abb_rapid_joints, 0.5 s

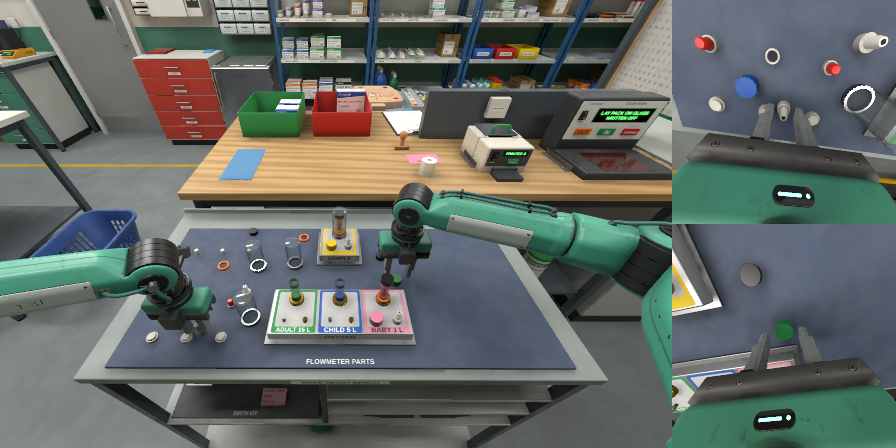R joints 79 38 -88 104 81 -87 66, 562 -154 51, -1 0 -100, -1 -100 0, 42. L joints 89 67 -107 130 -103 77 -116, 422 300 36, 1 1 -100, 0 -100 -1, 30. Torso joints 582. Base. Head 0 41. Camera 139 1 581, 75 0 -66, 0 -100 0
T_ROB_R: MoveAbsJ [79.3,38.4,-88.3,104.0,80.9,-87.3,66.1], vmax, fine, tool0;
T_ROB_R: g_MoveTo 41.8;
T_ROB_L: MoveAbsJ [88.9,67.5,-106.6,130.1,-102.9,77.1,-116.0], vmax, fine, tool0;
T_ROB_L: g_MoveTo 29.6;
Set_torso [582.3];
Set_base [0.0,0.0,0.0];
Set_head [0.1,41.1];

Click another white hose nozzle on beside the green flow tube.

T_ROB_L: MoveAbsJ [89.5,67.8,-106.0,130.4,-101.9,77.9,-116.2], vmax, fine, tool0;
T_ROB_L: g_MoveTo 0.0;
Set_base [-0.1,0.2,0.0];
